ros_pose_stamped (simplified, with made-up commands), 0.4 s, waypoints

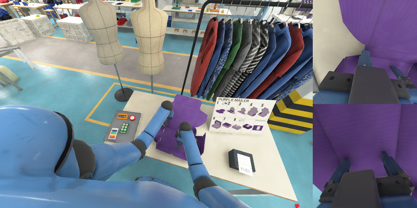R 473 -35 15, 0 0 -100, 100 -2 0, 90. L 592 110 95, 22 0 -97, -2 -100 -1, 0. Camera 98 25 882, 60 21 -77, 33 -94 0
right_pose: {position: {x: 0.4734, y: -0.0350, z: 0.0148}, orientation: {x: 0.714, y: 0.700, z: -0.001, w: 0.001}}
right_gripper: {position: 0.0899}
left_pose: {position: {x: 0.5923, y: 0.1098, z: 0.0945}, orientation: {x: -0.994, y: 0.011, z: -0.112, w: 0.001}}
left_gripper: {position: 0.0000}

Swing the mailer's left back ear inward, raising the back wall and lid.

right_pose: {position: {x: 0.4723, y: -0.0360, z: 0.0015}, orientation: {x: 0.713, y: 0.701, z: -0.001, w: 0.001}}
right_gripper: {position: 0.0903}
left_pose: {position: {x: 0.5402, y: 0.1141, z: 0.0859}, orientation: {x: -0.986, y: 0.014, z: -0.165, w: 0.000}}
left_gripper: {position: 0.0004}
